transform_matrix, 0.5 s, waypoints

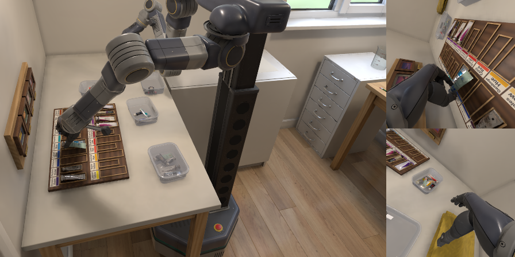R 252 -460 153, 0 0 -100, 100 0 0, 96, tips 15 -12 123, 21 106 124, 4 106 125, -13 107 122, -28 104 102. L 569 70 60, 42 -6 -90, 14 99 0, 6, tips 15 -31 124, 16 -61 125, 6 -43 68, -10 -41 60, -21 -40 55. Base. Camera 451 947 804, -30 -72 -63, -95 31 9
right matrix: 0.000 1.000 -0.001 0.252 1.000 0.000 0.004 -0.460 0.004 -0.001 -1.000 0.153; gripper: 0.096; thumb: 0.015 -0.012 0.123; index: 0.021 0.106 0.124; middle: 0.004 0.106 0.125; ring: -0.013 0.107 0.122; little: -0.028 0.104 0.102
left matrix: -0.894 0.144 0.423 0.569 0.131 0.990 -0.061 0.070 -0.428 0.000 -0.904 0.060; gripper: 0.006; thumb: 0.015 -0.031 0.124; index: 0.016 -0.061 0.125; middle: 0.006 -0.043 0.068; ring: -0.010 -0.041 0.060; little: -0.021 -0.040 0.055
base: 0.000 0.000 0.000

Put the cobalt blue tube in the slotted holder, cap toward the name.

right matrix: 0.000 1.000 0.000 0.252 1.000 0.000 0.003 -0.461 0.003 0.000 -1.000 0.153
left matrix: -0.892 0.144 0.428 0.576 0.131 0.990 -0.059 0.076 -0.432 0.003 -0.902 0.056; gripper: 0.000; thumb: 0.015 -0.035 0.123; index: 0.016 -0.058 0.124; middle: 0.006 -0.043 0.067; ring: -0.010 -0.041 0.059
